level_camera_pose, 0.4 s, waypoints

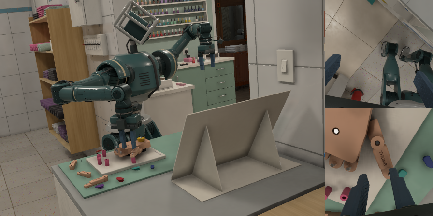R -177 438 1322, 0 100 0, 94 0 -35, 31. L 226 251 1997, 0 100 0, -58 0 -81, 110. Base. Camera 529, -2 22 97, 99 11 0
R456609581500600500594500465031 L556563749500600500442500419110 B500500500

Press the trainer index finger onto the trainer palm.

R436613554500600500567500426034
